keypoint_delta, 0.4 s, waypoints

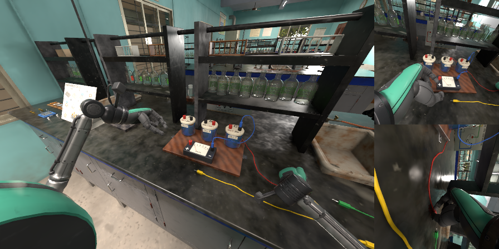R 406 472 269, 71 70 -11, 16 0 99, 0, tips 15 36 124, 16 58 126, 6 44 69, -10 40 61, -21 39 55. L -102 263 393, 70 70 -13, -18 0 -98, 16, tips 15 -25 124, 15 -69 126, 6 -44 74, -10 -40 66, -22 -39 60. Base. Head 25 28. Camera 486, -2 53 85, 100 3 0

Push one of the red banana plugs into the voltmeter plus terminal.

R500490497499501496501501505t502515495i503484494m500500495r500501497l499501496 L500500500t500501500i501501500m500500500r500500500l500500499 B500500500
